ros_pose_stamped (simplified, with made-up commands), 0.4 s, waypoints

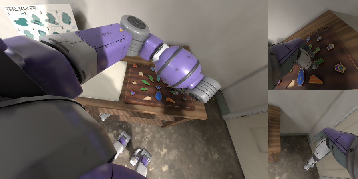R 401 -360 342, 1 0 -100, 99 -17 1, 96, tips 15 -12 123, 21 106 124, 4 106 125, -13 107 122. L 469 7 63, 0 0 -100, -73 -69 0, 15, tips 15 -25 124, 15 -66 126, 7 -44 65, -10 -42 57. Base. Head 37 62. Camera 137 39 517, 38 29 -88, 61 -79 0
right_pose: {position: {x: 0.4013, y: -0.3597, z: 0.3415}, orientation: {x: 0.765, y: 0.644, z: 0.002, w: 0.001}}
right_gripper: {position: 0.0960}
right_thumb: {thumb_x: 0.0149, thumb_y: -0.0120, thumb_z: 0.1231}
right_index: {index_x: 0.0211, index_y: 0.1056, index_z: 0.1242}
right_middle: {middle_x: 0.0039, middle_y: 0.1063, middle_z: 0.1253}
right_ring: {ring_x: -0.0125, ring_y: 0.1067, ring_z: 0.1216}
left_pose: {position: {x: 0.4690, y: 0.0070, z: 0.0627}, orientation: {x: -0.918, y: 0.397, z: 0.000, w: 0.000}}
left_gripper: {position: 0.0152}
left_thumb: {thumb_x: 0.0153, thumb_y: -0.0251, thumb_z: 0.1244}
left_index: {index_x: 0.0151, index_y: -0.0664, index_z: 0.1256}
left_middle: {middle_x: 0.0069, middle_y: -0.0442, middle_z: 0.0647}
left_ring: {ring_x: -0.0103, ring_y: -0.0422, ring_z: 0.0571}
base: {forward: 0.0000, left: 0.0000, turn_left: 0.000}
head: {pan: 0.652, tilt: 1.078}

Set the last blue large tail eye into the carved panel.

right_pose: {position: {x: 0.4014, y: -0.3594, z: 0.3416}, orientation: {x: 0.765, y: 0.644, z: 0.002, w: 0.002}}
left_pose: {position: {x: 0.4321, y: 0.1413, z: 0.0720}, orientation: {x: -0.966, y: 0.260, z: -0.001, w: 0.001}}
left_gripper: {position: 0.0312}
left_thumb: {thumb_x: 0.0153, thumb_y: -0.0153, thumb_z: 0.1242}
left_index: {index_x: 0.0152, index_y: -0.0791, index_z: 0.1256}
left_middle: {middle_x: 0.0063, middle_y: -0.0433, middle_z: 0.0738}
left_ring: {ring_x: -0.0103, ring_y: -0.0399, ring_z: 0.0659}
base: {forward: -0.0001, left: 0.0000, turn_left: 0.000}
head: {pan: 0.650, tilt: 1.077}
